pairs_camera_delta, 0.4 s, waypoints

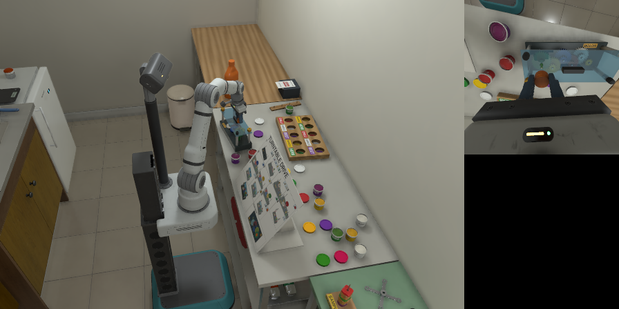R 43 -203 2102, 9 70 71, -44 -61 66, 28. Base. Camera 1462, 1 -74 -67

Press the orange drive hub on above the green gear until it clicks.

position x=-1 y=+23 z=+23 grip=-11 | base forward=+0 left=+0 turn_left=+0.0
